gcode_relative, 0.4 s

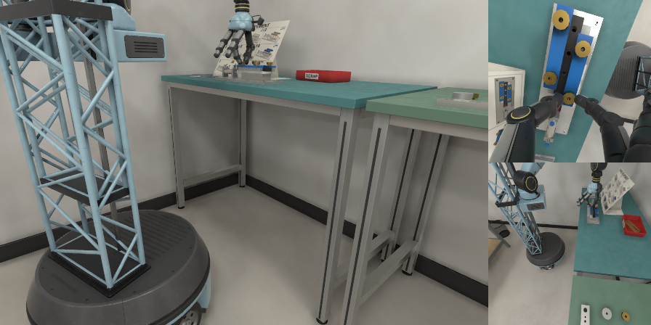R 589 -139 947, 1 -1 -100, -99 13 -1, 18, tips 0 -23 177, 30 126 156, 0 19 180, -30 127 155. Base. Camera -510 -825 951, 80 49 -35, 53 -85 1

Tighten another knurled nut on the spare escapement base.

G91 G1 X0.3 Y0.3 Z-0.2 A0.0 B0.0 C-0.7 S5.2
M100 (thumb) 0.0 -5.4 -2.6
M100 (middle) 0.0 8.5 -0.1
